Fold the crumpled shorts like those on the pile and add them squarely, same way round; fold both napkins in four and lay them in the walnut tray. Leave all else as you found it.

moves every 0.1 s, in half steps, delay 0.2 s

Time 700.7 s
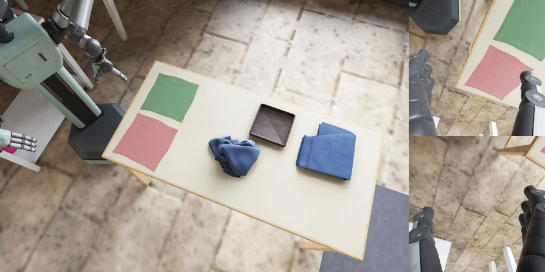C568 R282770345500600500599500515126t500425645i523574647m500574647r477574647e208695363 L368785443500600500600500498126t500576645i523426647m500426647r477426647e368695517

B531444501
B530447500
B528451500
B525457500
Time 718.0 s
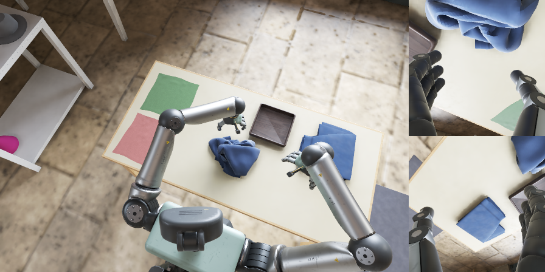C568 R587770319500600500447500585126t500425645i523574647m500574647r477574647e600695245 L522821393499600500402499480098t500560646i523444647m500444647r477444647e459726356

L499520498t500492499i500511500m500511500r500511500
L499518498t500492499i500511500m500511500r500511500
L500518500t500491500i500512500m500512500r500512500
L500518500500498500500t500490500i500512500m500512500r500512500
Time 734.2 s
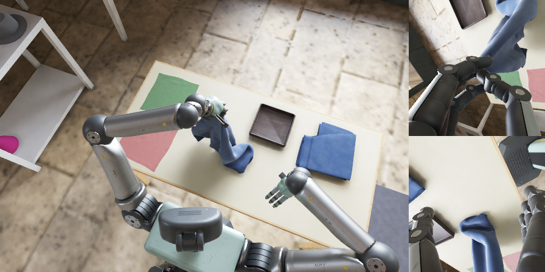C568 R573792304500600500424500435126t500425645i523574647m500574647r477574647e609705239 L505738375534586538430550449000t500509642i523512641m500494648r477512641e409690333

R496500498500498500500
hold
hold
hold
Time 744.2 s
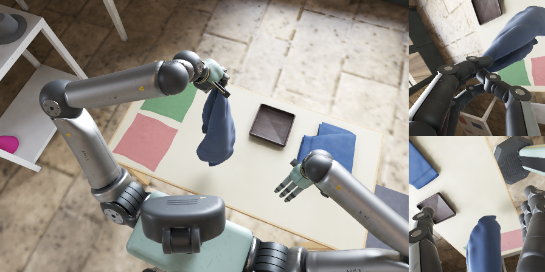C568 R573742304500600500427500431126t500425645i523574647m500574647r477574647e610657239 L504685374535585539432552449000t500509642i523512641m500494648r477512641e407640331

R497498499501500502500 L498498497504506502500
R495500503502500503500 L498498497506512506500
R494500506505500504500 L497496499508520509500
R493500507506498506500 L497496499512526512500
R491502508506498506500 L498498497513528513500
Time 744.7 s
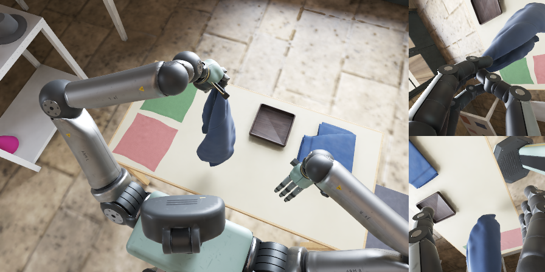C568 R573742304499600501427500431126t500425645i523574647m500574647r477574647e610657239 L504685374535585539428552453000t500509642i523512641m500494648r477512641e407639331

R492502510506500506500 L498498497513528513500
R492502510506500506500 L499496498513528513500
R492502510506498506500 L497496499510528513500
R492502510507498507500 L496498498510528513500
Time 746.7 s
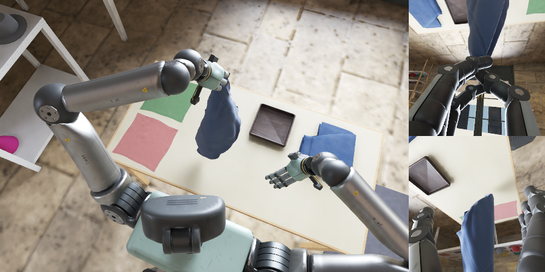C568 R565746317475594522431499428126t500425645i523574647m500574647r477574647e619673234 L504685375535585539421505561000t500507642i523512641m500492649r477512641e407636326

R494502509506500506500 L499498498512528512500e505506509
R491502508506500506500 L497496499511528514500
R491502508506498506500 L496496500511528514500
R491502508506498506500 L496496498512528512500m500521490
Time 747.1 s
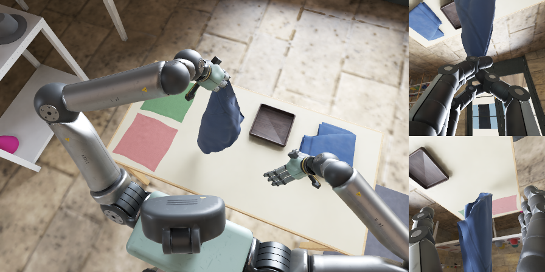C568 R564746319470592527431499427126t500425645i523574647m500574647r477574647e620676233 L505685375536585540436491576000t500506642i523512641m500492649r477512641e407636327

R491502508507498507500 L496498498512528512500
R491500508507498507500e508522498 L497498499513526513500
R494500509506500506500e507522500 L499496498513526513500e506500506
R494502509506500506500 L499496498513528513500
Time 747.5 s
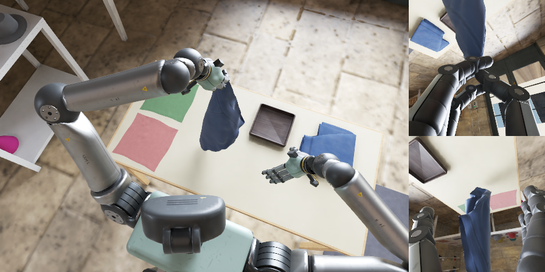C568 R562747322465589530432498426126t500425645i523574647m500574647r477574647e621679232 L505685376535585539456478587000t500506642i523512641m500492649r477512641e407636326

R492502510506498506500 L497498499512528512500
R490502511506498506500 L496498498512528512500
R489502509506500506500 L496498498513528513500
R489502509509500506500 L496496498513528513500
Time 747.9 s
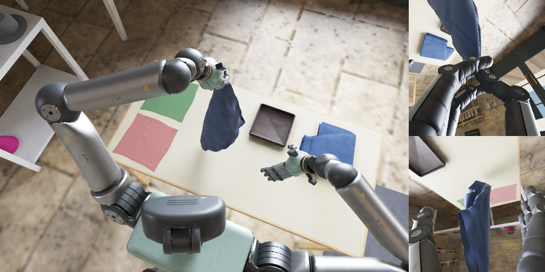C568 R561748325461586534433499426126t500425645i523574647m500574647r477574647e622682232 L505685376535585540478467592000t500506641i523512641m500492649r477512641e408636326

R492502510509498506500 L496496498510528513500
R492502510507498507500 L498498497510528513500
R492502510506498506500 L496500498513528513500
R490504511507500507500 L496506498513528513500e501508513
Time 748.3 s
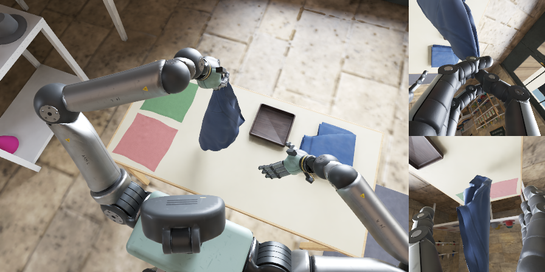C568 R559749327456582538434499425126t500425645i523574647m500574647r477574647e623685231 L505685376535585539501458591000t500506641i523512641m500492650r477512641e408635325

R488502512507500507500 L496512498513528513500
R491502512507498507500 L496520498513528513500e500514519
R491502512507498507500 L496526498512526512500e498512515
R488504512508498509500 L496530498512526512500
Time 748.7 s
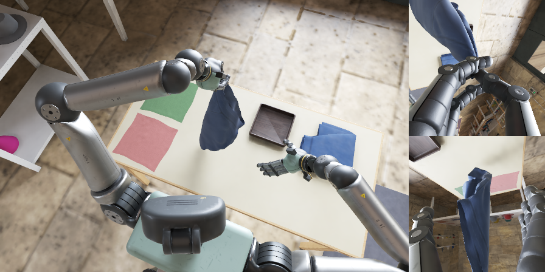C568 R558749330452577541434499425126t500425645i523574647m500574647r477574647e624687231 L505687376535585539525451583000t500506641i523512641m500492650r477512641e407636327

R488504512510498508500 L496528498512526512500
R492502510508500505500 L496524498509522511500
R493500504505500504500 L496518498507516507500
R494498501
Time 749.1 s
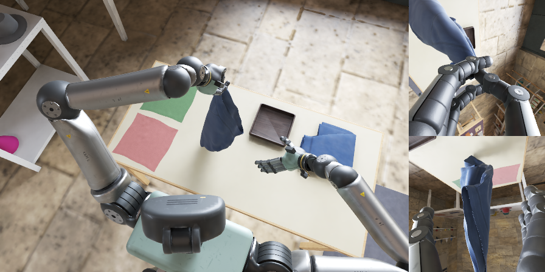C568 R556750334446571545436500423126t500425645i523574647m500574647r477574647e624690231 L505694376535585540546447571000t500506641i523512641m500492650r477512641e406639329

L495500496500502500500
hold
hold
hold
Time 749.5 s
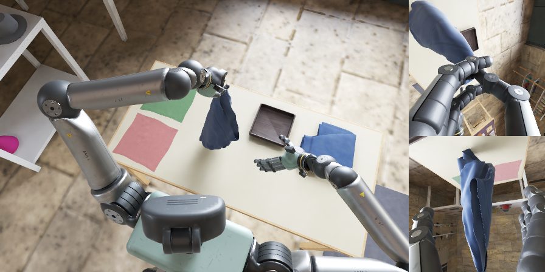C568 R555751335445569546436500423126t500425645i523574647m500574647r477574647e624691231 L505696376535585539553447566000t500505641i523512641m500492650r477512641e406639330

hold
hold
hold
hold
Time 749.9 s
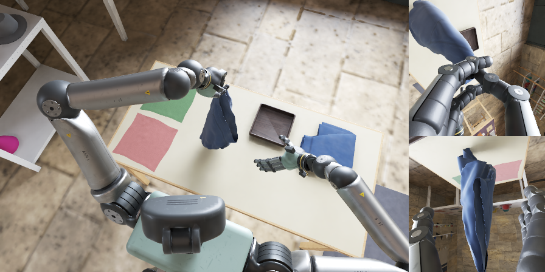C568 R555751335445569546436500423126t500425645i523574647m500574647r477574647e624691231 L505696376535585539553447566000t500505641i523512641m500492650r477512641e406639330

hold
hold
hold
hold
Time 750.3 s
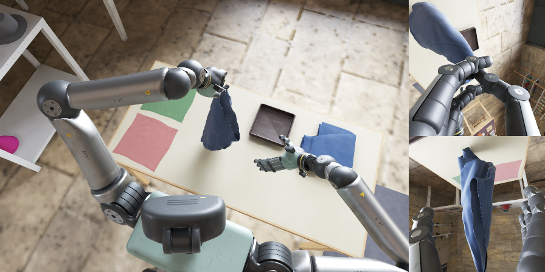C568 R555751335445569546436500423126t500425645i523574647m500574647r477574647e624691231 L505696376535585539553447566000t500505641i523512641m500492650r477512641e406639330

hold
hold
hold
hold
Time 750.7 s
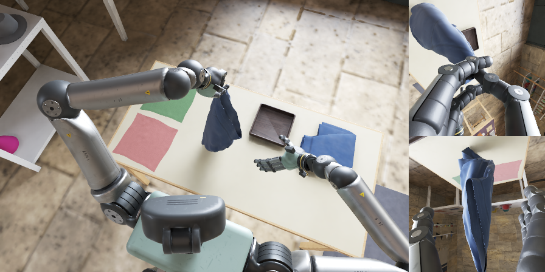C568 R555751335445569546436500423126t500425645i523574647m500574647r477574647e624691231 L505696376535585539553447566000t500505641i523512641m500492650r477512641e406639330

hold
hold
hold
hold
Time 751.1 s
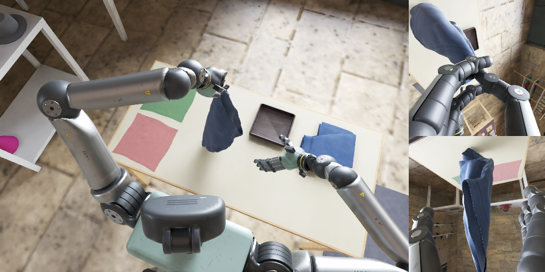C568 R555751335445569546436500423126t500425645i523574647m500574647r477574647e624691231 L505696376535585539553447566000t500505641i523512641m500492650r477512641e406639330

hold
hold
hold
hold
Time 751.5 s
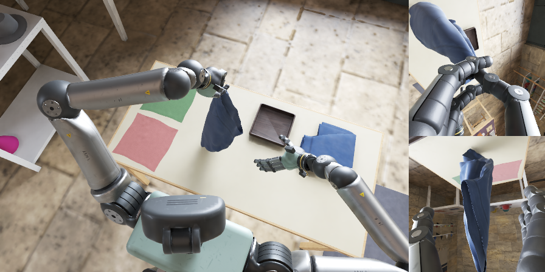C568 R555751335445569546436500423126t500425645i523574647m500574647r477574647e624691231 L505696376535585539553447566000t500505641i523512641m500492650r477512641e406639330

hold
hold
hold
hold
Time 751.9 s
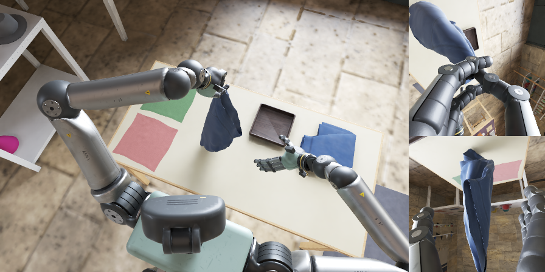C568 R555751335445569546436500423126t500425645i523574647m500574647r477574647e624691231 L505696376535585539553447566000t500505641i523512641m500492650r477512641e406639330

hold
hold
hold
hold
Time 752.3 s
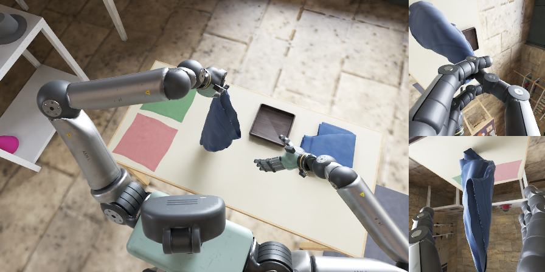C568 R555751335445569546436500423126t500425645i523574647m500574647r477574647e624691231 L505696376535585539553447566000t500505641i523512641m500492650r477512641e406639330

hold
hold
hold
hold
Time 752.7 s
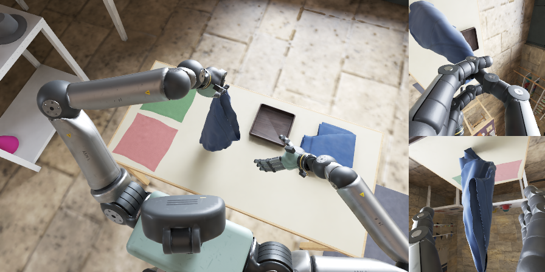C568 R555751335445569546436500423126t500425645i523574647m500574647r477574647e624691231 L505696376535585539553447566000t500505641i523512641m500492650r477512641e406639330

hold
hold
hold
hold
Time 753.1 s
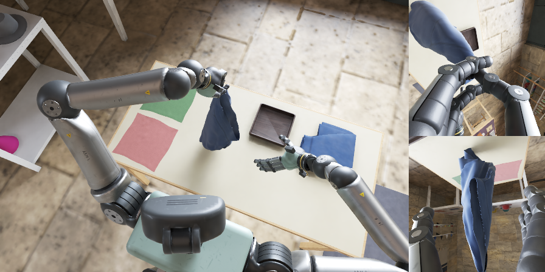C568 R555751335445569546436500423126t500425645i523574647m500574647r477574647e624691231 L505696376535585539553447566000t500505641i523512641m500492650r477512641e406639330

hold
hold
hold
hold
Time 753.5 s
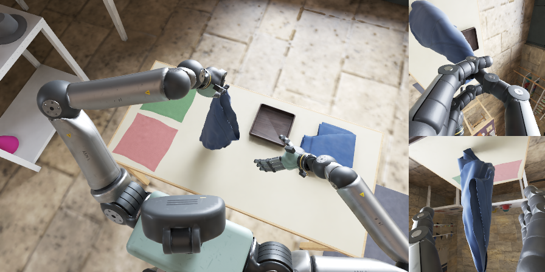C568 R555751335445569546436500423126t500425645i523574647m500574647r477574647e624691231 L505696376535585539553447566000t500505641i523512641m500492650r477512641e406639330

hold
hold
hold
hold
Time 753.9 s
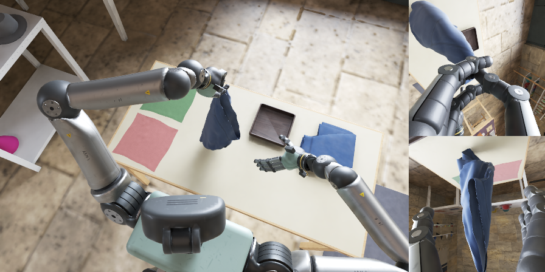C568 R555751335445569546436500423126t500425645i523574647m500574647r477574647e624691231 L505696376535585539553447566000t500505641i523512641m500492650r477512641e406639330

hold
hold
hold
hold
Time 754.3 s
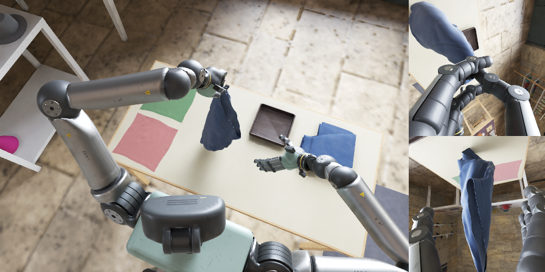C568 R555751335445569546436500423126t500425645i523574647m500574647r477574647e624691231 L505696376535585539553447566000t500505641i523512641m500492650r477512641e406639330

hold
hold
hold
hold
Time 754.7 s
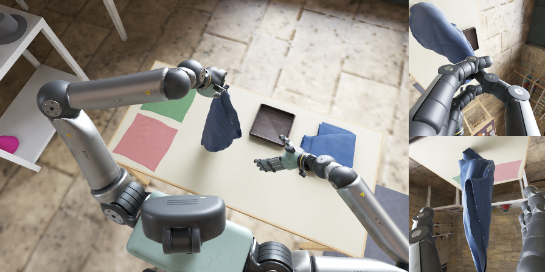C568 R555751335445569546436500423126t500425645i523574647m500574647r477574647e624691231 L505696376535585539553447566000t500505641i523512641m500492650r477512641e406639330

hold
hold
hold
hold
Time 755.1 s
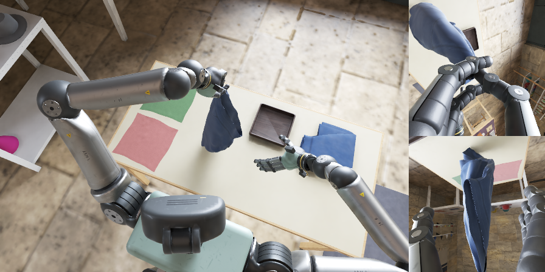C568 R555751335445569546436500423126t500425645i523574647m500574647r477574647e624691231 L505696376535585539553447566000t500505641i523512641m500492650r477512641e406639330

hold
hold
hold
hold
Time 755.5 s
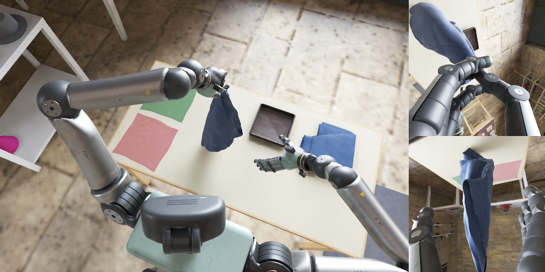C568 R555751335445569546436500423126t500425645i523574647m500574647r477574647e624691231 L505696376535585539553447566000t500505641i523512641m500492650r477512641e406639330

hold
hold
hold
hold
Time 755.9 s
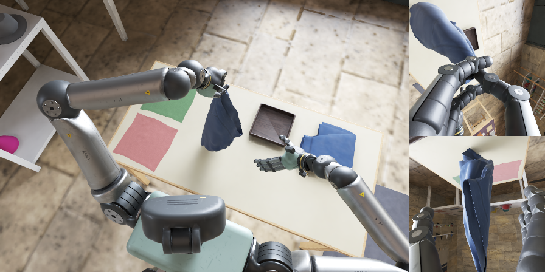C568 R555751335445569546436500423126t500425645i523574647m500574647r477574647e624691231 L505696376535585539553447566000t500505641i523512641m500492650r477512641e406639330

hold
hold
hold
hold
hold
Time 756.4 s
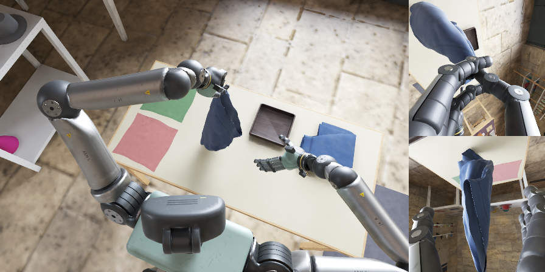C568 R555751335445569546436500423126t500425645i523574647m500574647r477574647e624691231 L505696376535585539553447566000t500505641i523512641m500492650r477512641e406639330

hold
hold
hold
hold
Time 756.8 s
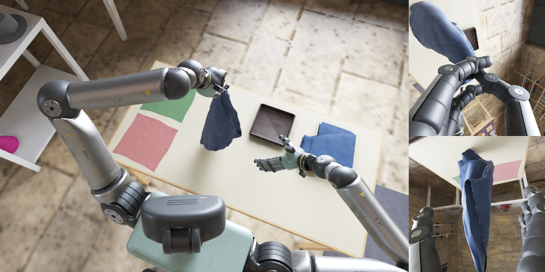C568 R555751335445569546436500423126t500425645i523574647m500574647r477574647e624691231 L505696376535585539553447566000t500505641i523512641m500492650r477512641e406639330

hold
hold
hold
hold
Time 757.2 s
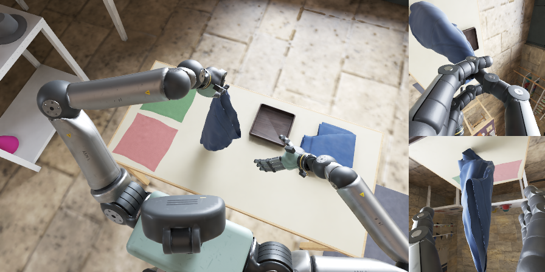C568 R555751335445569546436500423126t500425645i523574647m500574647r477574647e624691231 L505696376535585539553447566000t500505641i523512641m500492650r477512641e406639330

hold
hold
hold
hold
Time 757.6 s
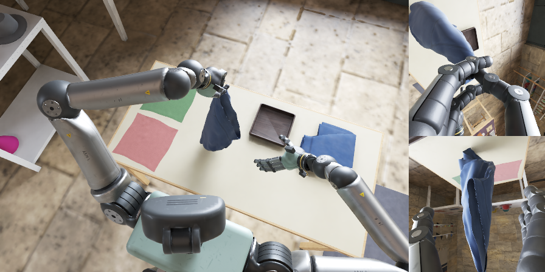C568 R555751335445569546436500423126t500425645i523574647m500574647r477574647e624691231 L505696376535585539553447566000t500505641i523512641m500492650r477512641e406639330

hold
hold
hold
hold
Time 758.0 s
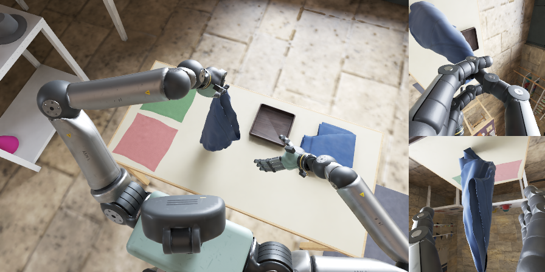C568 R555751335445569546436500423126t500425645i523574647m500574647r477574647e624691231 L505696376535585539553447566000t500505641i523512641m500492650r477512641e406639330

hold
R495500508500496500500t500501500i500499500m500499500r500499500
R493504519500490500500t500505500i500495500m500495500r500495500
R488508531500486500500t500508500i500492500m500492500r500492500 L497498499
